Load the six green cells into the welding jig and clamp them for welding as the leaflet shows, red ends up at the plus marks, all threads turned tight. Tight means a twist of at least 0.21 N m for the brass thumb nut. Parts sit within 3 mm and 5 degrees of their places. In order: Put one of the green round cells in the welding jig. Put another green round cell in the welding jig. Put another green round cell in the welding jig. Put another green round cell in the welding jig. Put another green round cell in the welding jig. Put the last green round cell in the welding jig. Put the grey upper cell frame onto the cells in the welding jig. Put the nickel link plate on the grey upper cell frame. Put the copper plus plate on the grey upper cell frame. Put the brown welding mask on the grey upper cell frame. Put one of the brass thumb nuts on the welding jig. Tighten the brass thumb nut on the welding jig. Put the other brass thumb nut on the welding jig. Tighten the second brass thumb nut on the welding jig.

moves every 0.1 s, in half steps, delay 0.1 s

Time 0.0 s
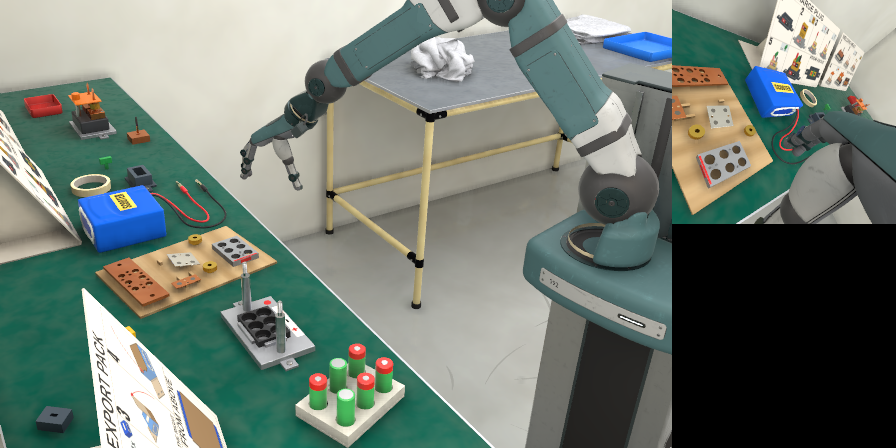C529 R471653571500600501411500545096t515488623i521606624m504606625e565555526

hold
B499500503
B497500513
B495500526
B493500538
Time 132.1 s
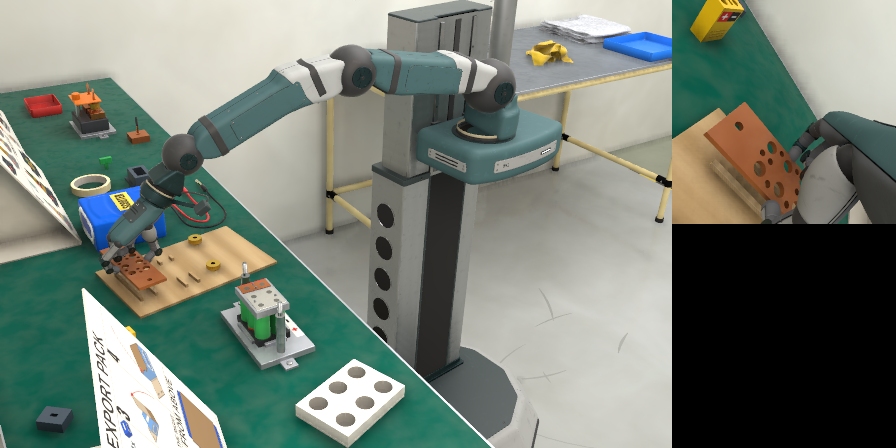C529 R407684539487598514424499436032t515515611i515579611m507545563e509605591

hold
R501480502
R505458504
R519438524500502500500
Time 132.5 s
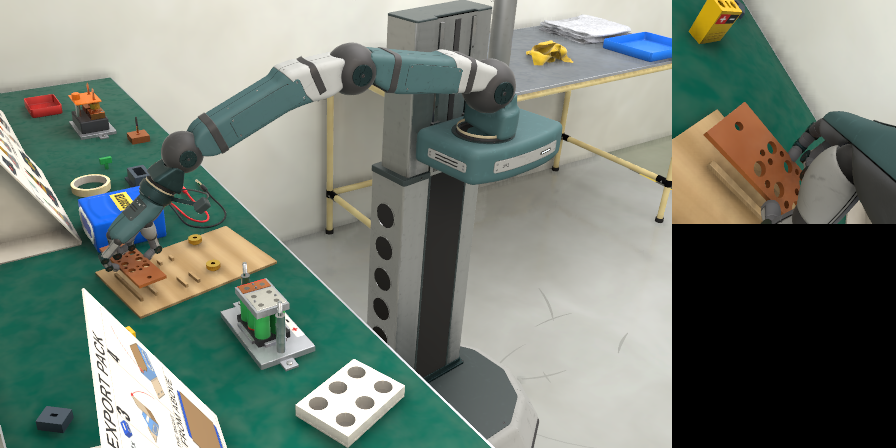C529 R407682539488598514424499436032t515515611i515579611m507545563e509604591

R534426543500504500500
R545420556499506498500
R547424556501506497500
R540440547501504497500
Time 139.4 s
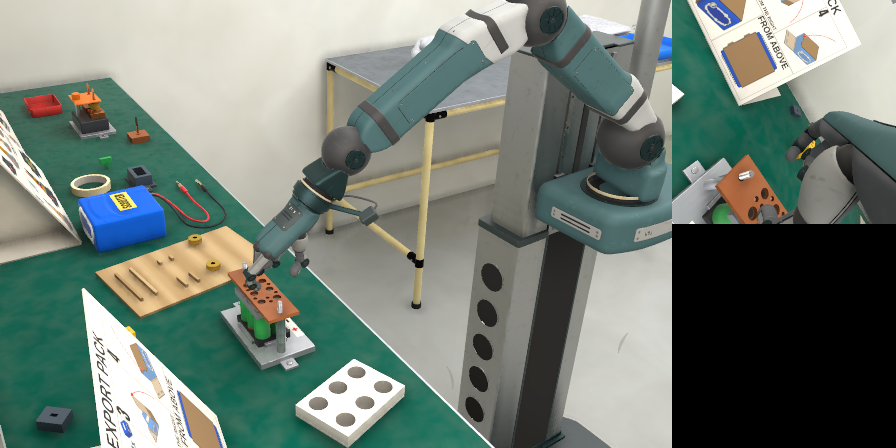C529 R479660491485597517422499437036t515511614i515582615m507544570e577565533

R510490484
R502498495500498500500m500500502
R501500497
hold
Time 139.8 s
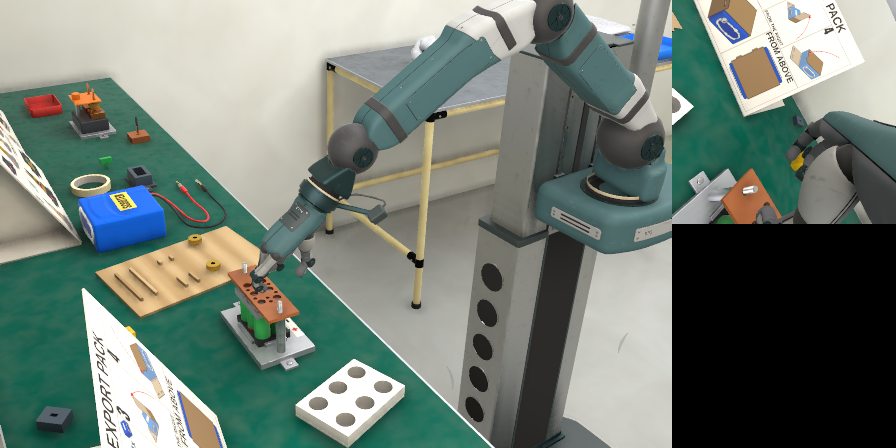C529 R481659488484597517425499434038t515511614i515583615m507544574e579563532

hold
Rm500500501
B494500497
B483500491
B470500484
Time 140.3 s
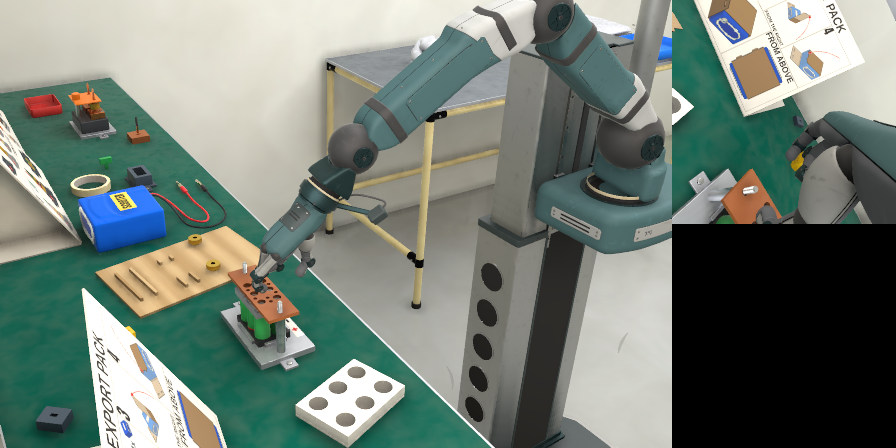C529 R480659489484597518424499435037t515511614i515583615m507544574e578563533

B459501478
R499500503 B449501472
R499500503 B443502470
B438502467
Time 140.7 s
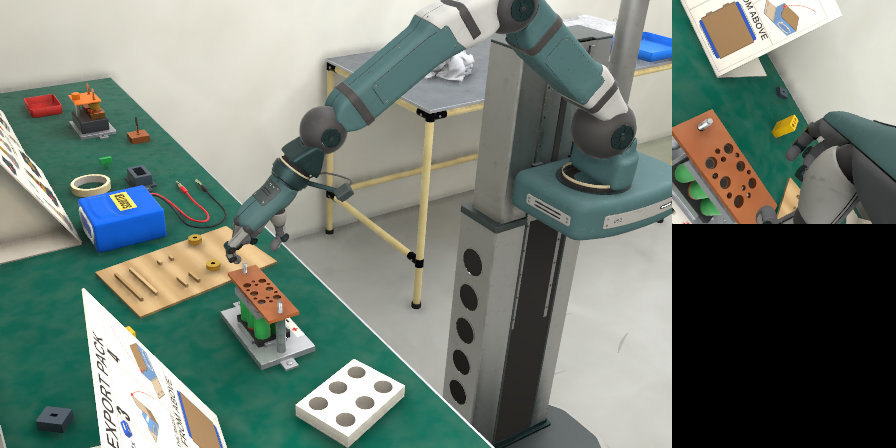C529 R467659513485597519420499440038t515511614i515583615m507544575e567563550

B436502467
B437502467
B440502468
B444502471
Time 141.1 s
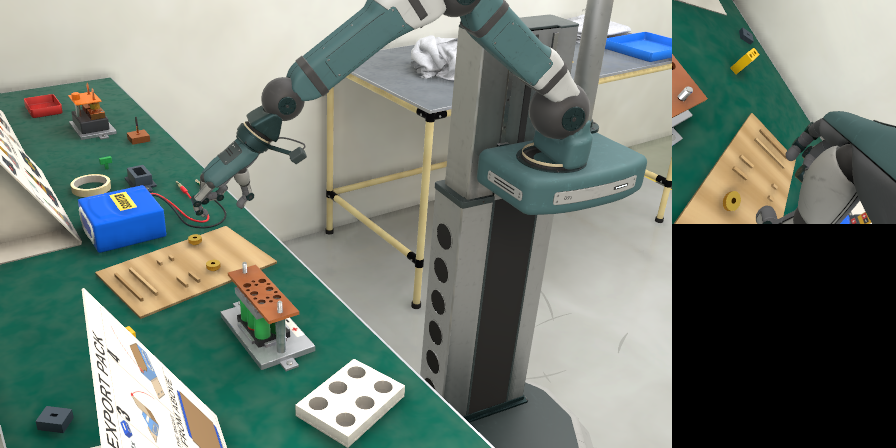C529 R447659554487597520415499448038t515511614i515583615m507544575e552563580

B452501475
B462501480
B473500486
R503500496 B486500493
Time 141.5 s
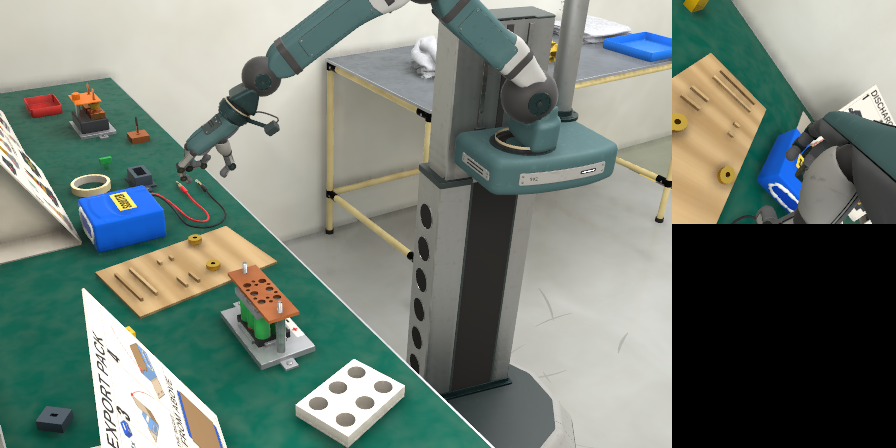C529 R436659586489597520411499455038t515511614i515583615m507544575e542563604

hold
hold
hold
hold
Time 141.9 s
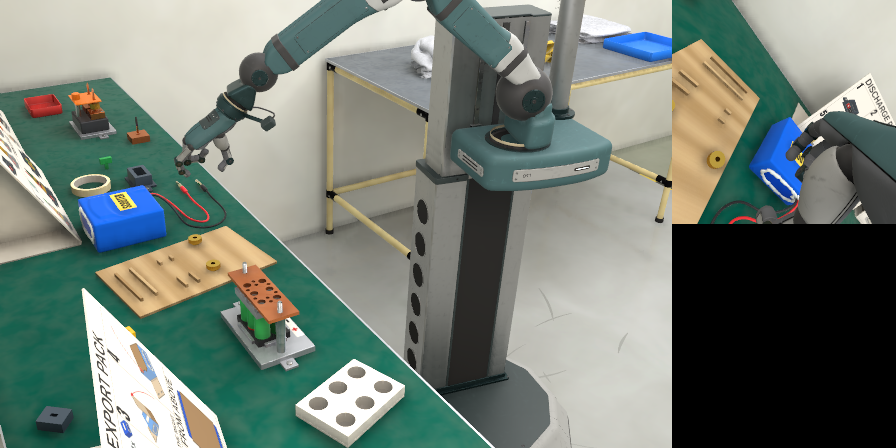C529 R435659590489597521410499456038t515511614i515583615m507544575e540563608

hold
hold
Ri500501500
Rt500498502i499504503
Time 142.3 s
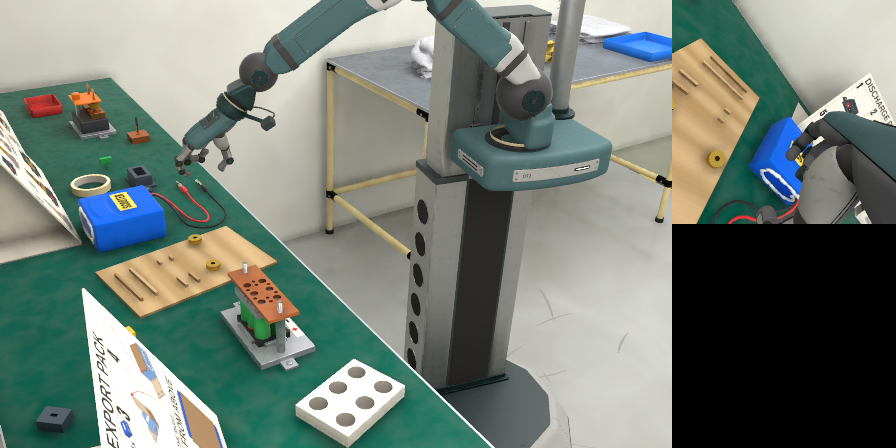C529 R434659591489597521410499456038t515511614i515583615m507544575e540563608

Rt501491507i499511508
Rt500484509i500517509
Rt495482506i501517505
Rt498487502
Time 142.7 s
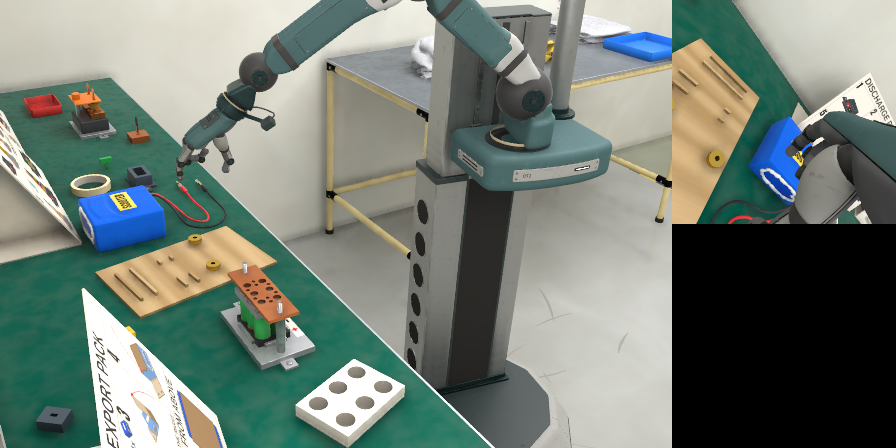C529 R434659591489597521410499456058t516498623i514599624m507544575e540563608

Rt502494500i501504499
Rt503497500
hold
R501502497t500502501i500499500
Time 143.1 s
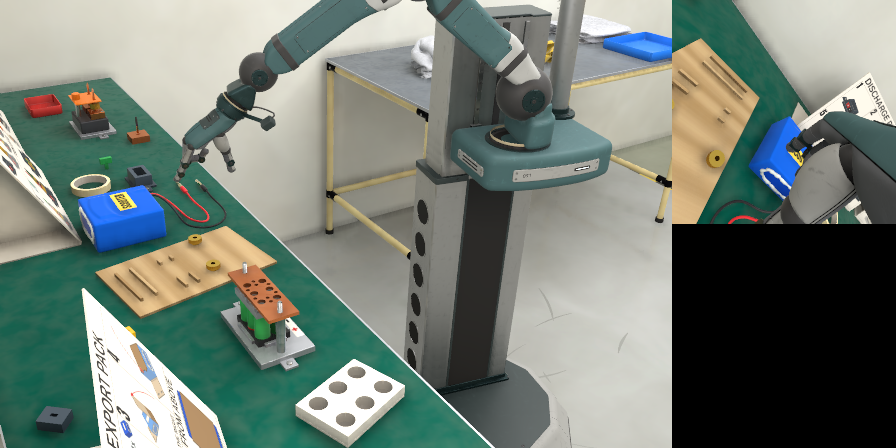C529 R434659591489597521410499456069t515489623i515602625m507544575e540563608

R504510482503494501500
R510522463504486503500t500508501i500497500
R515538438507480505500t500510501i500499500
R519552420510474506500t500509500i500495499
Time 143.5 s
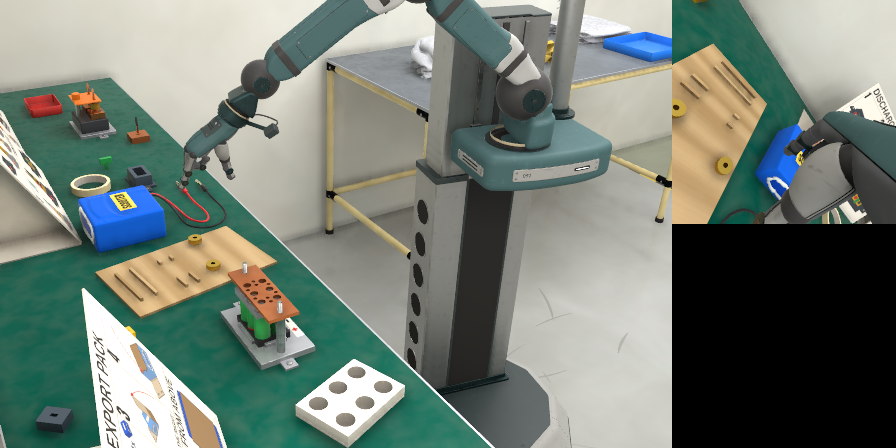C529 R436662585486597522413499450062t515493624i516596627m507544575e540564606

R523556409511470508500t500508499i500496498
R523558407511470508500t500506498
R523556407509470509500t500510500i500492499
R524556408509470509500t500512500i500487500
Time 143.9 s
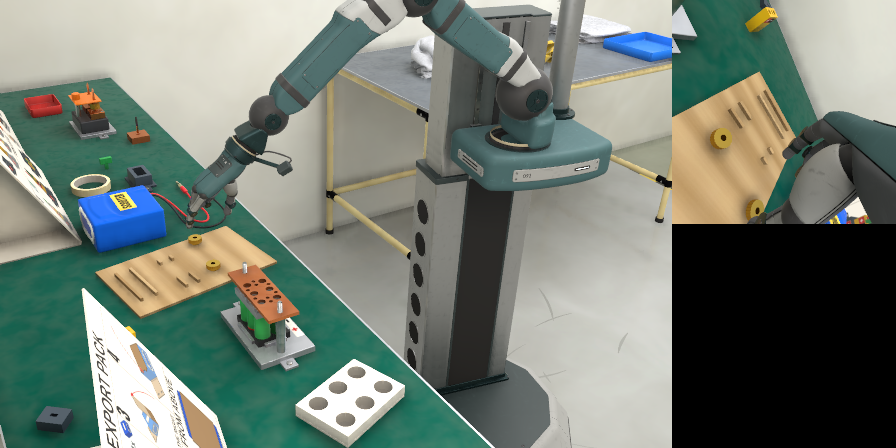C529 R440674566476594526427500432048t516504624i516590625m507544575e537569598

R519550432507478505500t500513500i500487500
R510540459504488503500t499500500i500497500
R506524481t500503500i500496500m500500499
Rt500501500m499500500
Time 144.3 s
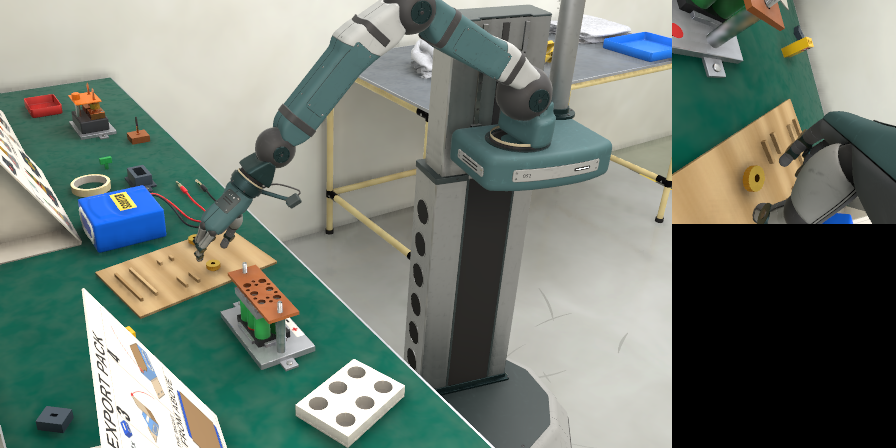C529 R442684554469591526437501422032t515514624i516579625m507544575e535575591

R503500496i499495500
Rt500504500
Rt500504500i500496500m500500499
Rt500503500i500499500m501500500
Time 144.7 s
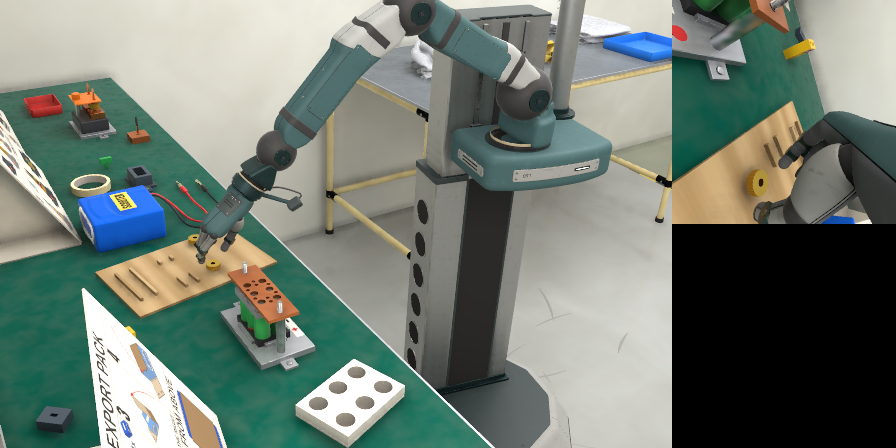C529 R443685554469591526437500422027t515517624i515575625m506544574e535575590

R500504500t500504499i500495499
R498518501t500501500i500501500
R498528501t500501500i500498500
R500528500i500502500
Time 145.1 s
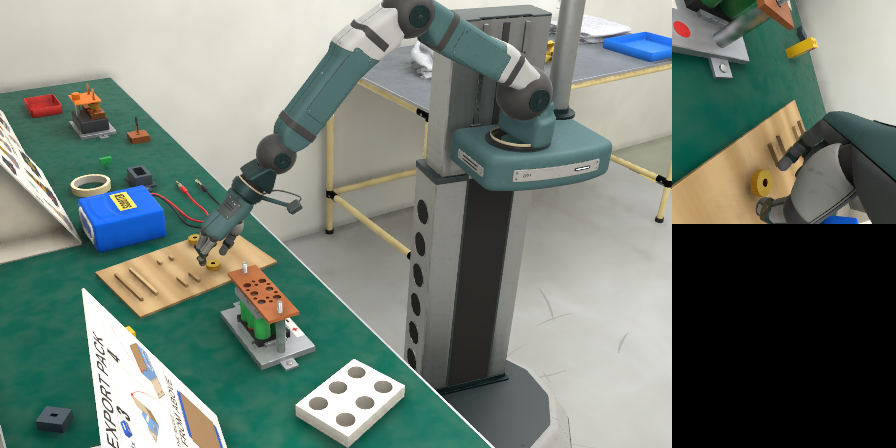C529 R443687554469591526437500422022t515520624i515572625m507543574e534577590

R501520502
Ri500501500
R500502500
Rt500504500i500497500
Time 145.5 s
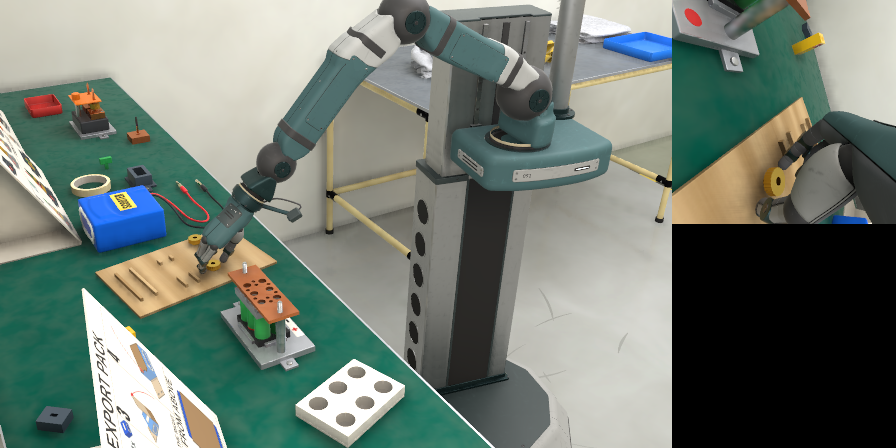C529 R442691554469591526437500422023t515520624i515573625m507544574e533579589

Rt500505500i500491500
Ri500496500
Rt500504500i500496500
Rt500504500i500497500
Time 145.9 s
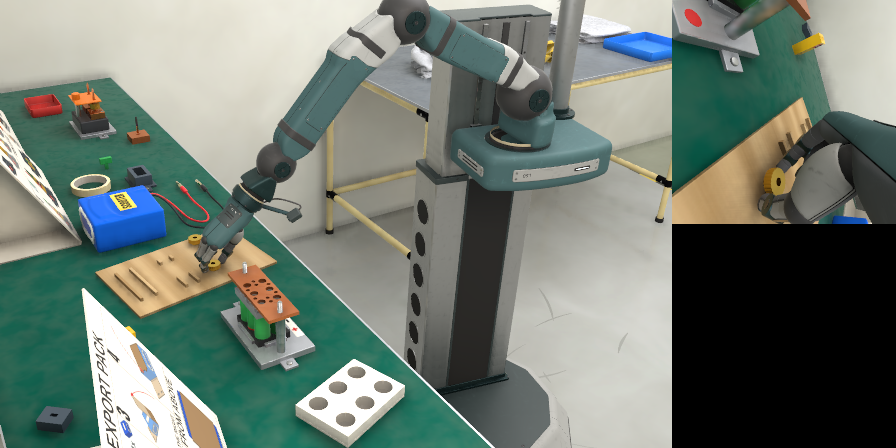C529 R442691554469591526437500422016t516525624i515568625m507544574e532579589

hold
Rt500501500
Rt500507498i501493498m500500498
Rt501513496i502487496m500500497
Rt501514496i502486496m500500497
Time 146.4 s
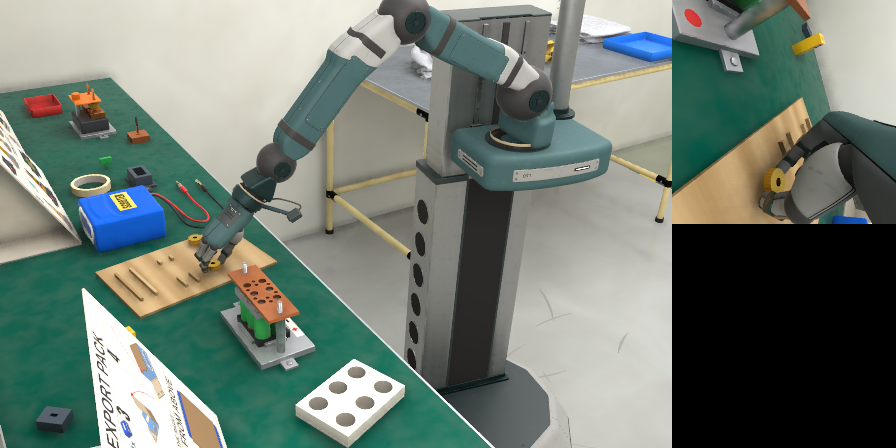C529 R442691554469591526437500422013t516527624i515566625m507544574e533579589

Rt501515496i502485496m500500497
Rm500500497
Rm500500497
Rm500500497
hold
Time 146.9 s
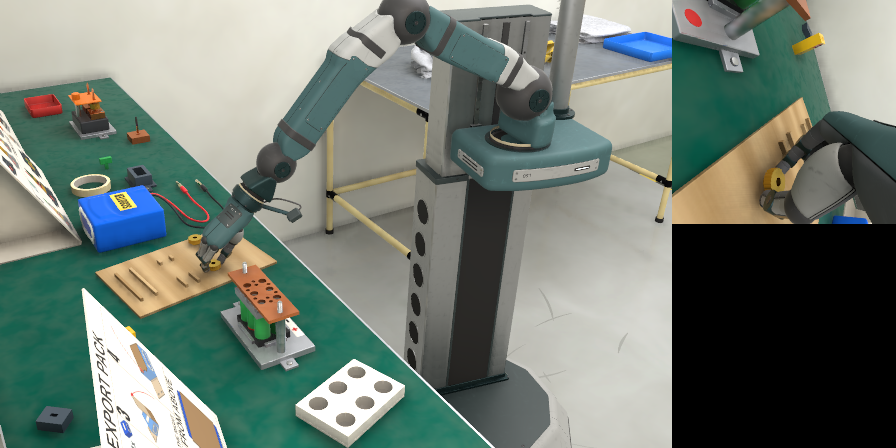C529 R442691554469591526437500422011t516528624i515565625m507544568e532579589

Ri502486496m500500497
R500492500
R500482500t501514496m500500497
R500456500
R502432499
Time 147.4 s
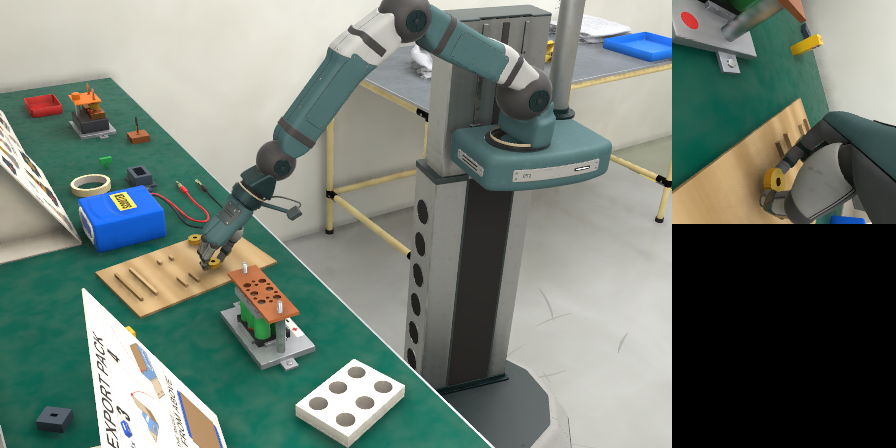C529 R442689554469591526437500422011t516528624i515565625m507544565e533578589

R502418499m500501499
R503416496500498500500
R510420481500496500500
R522428464500494500500
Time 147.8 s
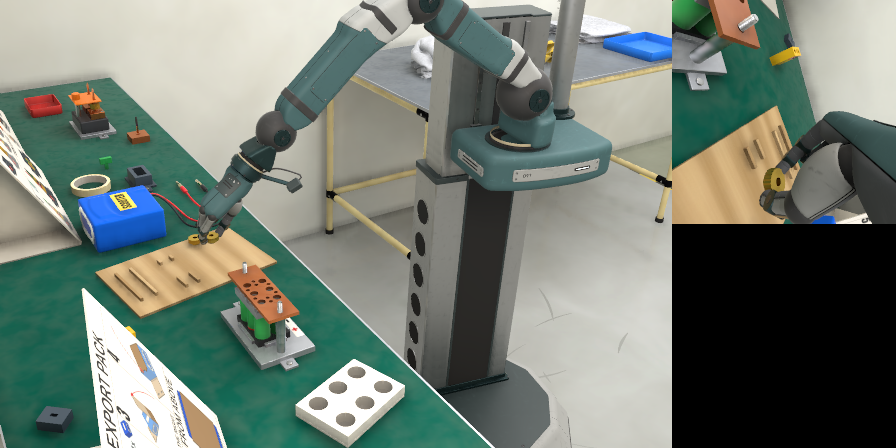C529 R443673553468591526437500422011t516528624i515565625m507545563e539569592

R534452444500488500500
R544476425500484500500
R550492415500484500500
R551498412500484500500
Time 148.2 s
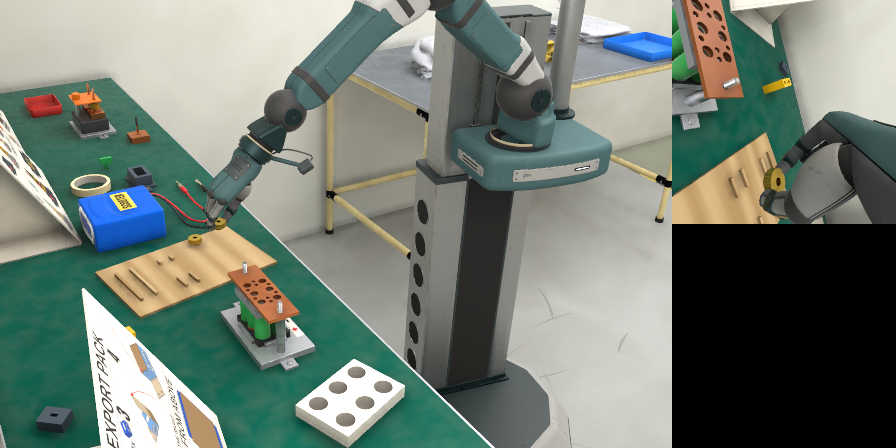C529 R450662542466591523444500417012t516528624i515565625m507545563e546563589

R553500411500482500500
R553500411500482500500
R553500411500484500500
R555500411499484498500
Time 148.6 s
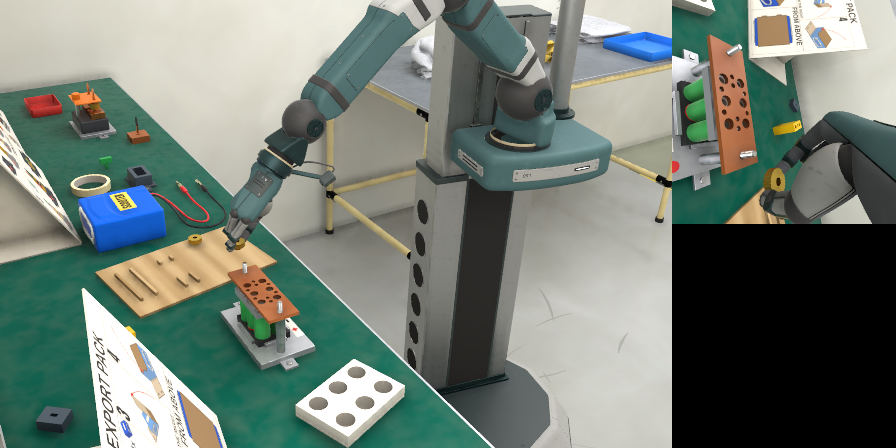C529 R461661523463591518455500411012t516528624i515565625m507545563e550563583

R555500411500484500500
R555498411500482500500
R555498411500484500500
R552500414500484500500
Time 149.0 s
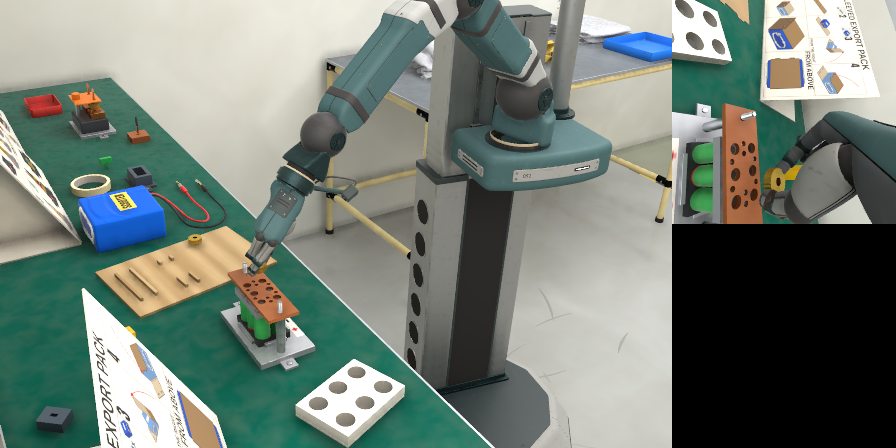C529 R472661504461591514467500406012t516528624i515565625m507545563e554565575

R540508434500488500500
R525512462498494501500
R511510483
hold
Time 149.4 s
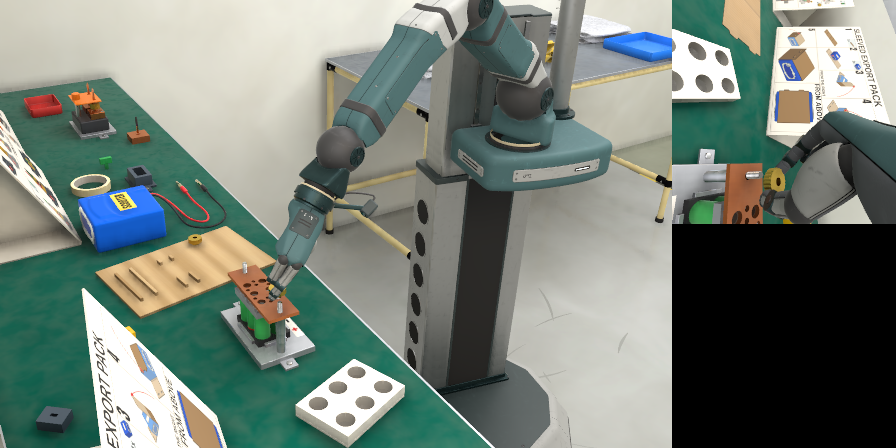C529 R480663490460591510475500403012t516528624i515565625m507545563e556568570

R503500496500500500500
hold
hold
R500504500497502499500
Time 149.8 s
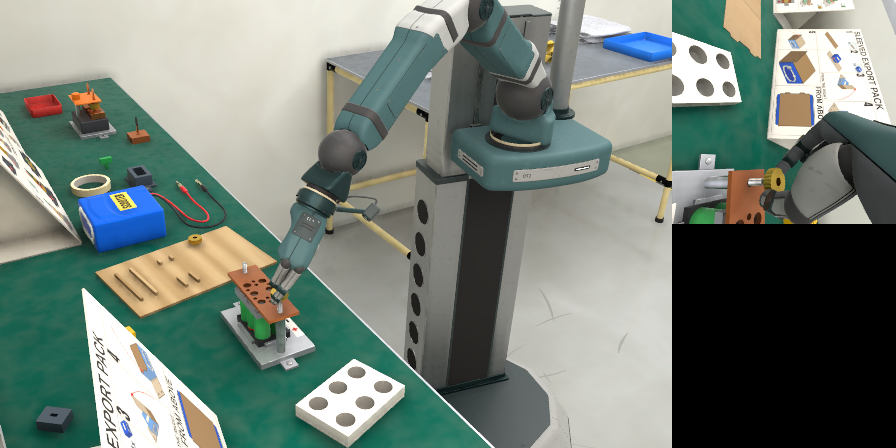C529 R480663489461591510476500403012t516528624i515565625m507545563e556569569

R502510499496504497500
R500512500
R500514500
R500518500
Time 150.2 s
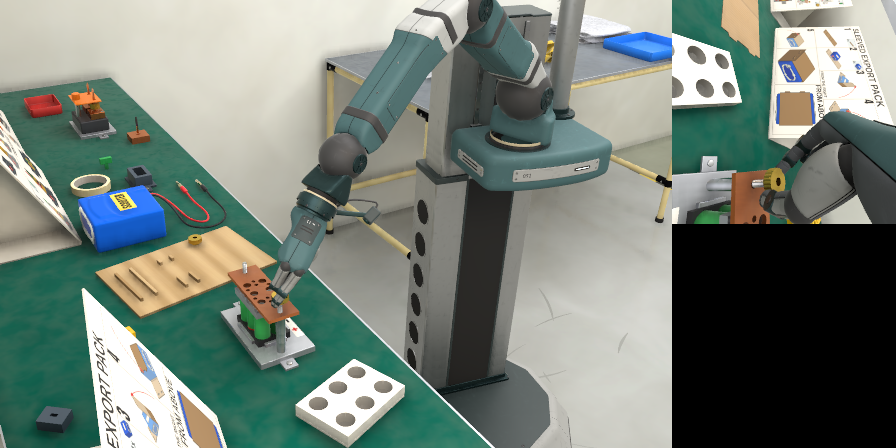C529 R480665489462592509474499403012t516528624i515565625m507545563e555569569

R500520500
R500512500498500501500
hold
hold
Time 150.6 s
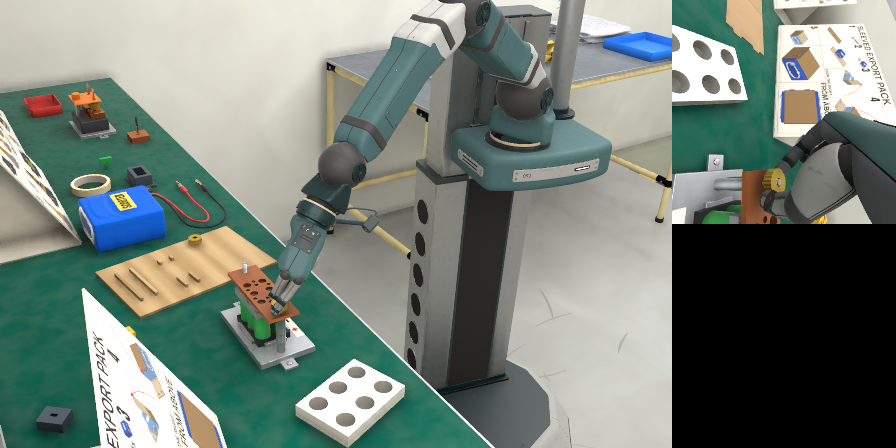C529 R480669489461592509474498404012t516528624i515565625m507545563e554571568

hold
R500498500499510489500
R500498500498520479500
R498498501494526476500
